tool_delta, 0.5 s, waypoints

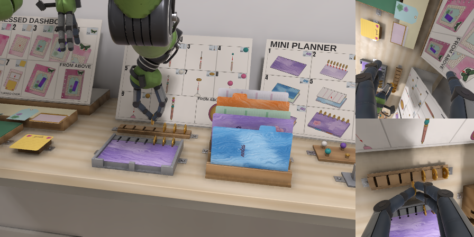R -63 368 999, 17 98 7, 97 -15 -18, 0, tips 0 -7 144, 12 7 146, -12 8 146. L -318 188 1128, 8 100 -3, -5 3 100, 126, tips 0 75 145, 12 -74 147, -12 -74 147. Base. Camera 434, 1 35 94, 100 -3 0

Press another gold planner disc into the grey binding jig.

R414501498500500500500t500525484i500477488m500477488 L500499500500500500500 B500500500
